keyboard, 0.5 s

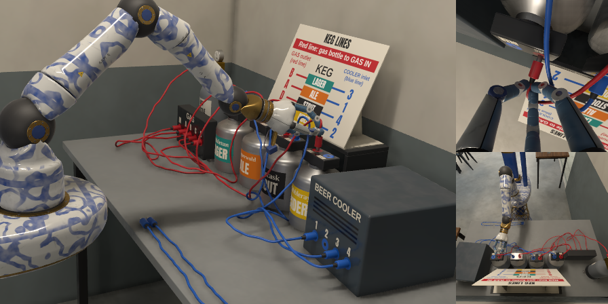R 264 450 1503, 91 32 26, -22 -15 96, 3, tips 0 -13 148, 5 4 147, -7 7 147. Base. Camera 1478, 2 33 94, 100 -6 0

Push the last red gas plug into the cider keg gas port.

> f7 s1 x3 thumb 0 2 -1 index -3 -1 -2 middle 2 -1 -1
